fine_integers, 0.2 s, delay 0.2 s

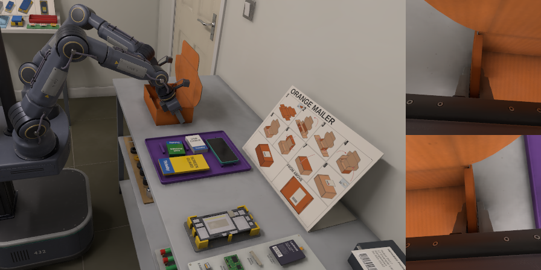R 618 -218 802, 49 1 -87, 1 -100 0, 12. L 617 12 802, 49 0 -87, 2 -100 1, 10. Base. Camera 229 -1300 1479, 35 76 -54, 93 -34 12
61773,-21800,80215,-30349,-163,-7950,1182,61653,1164,80202,30372,259,7951,954,0,0,0

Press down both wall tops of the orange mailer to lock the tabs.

61745,-21643,78745,-30257,-258,-8141,2454,61669,1155,78772,30352,243,8169,2455,-2,-4,-1
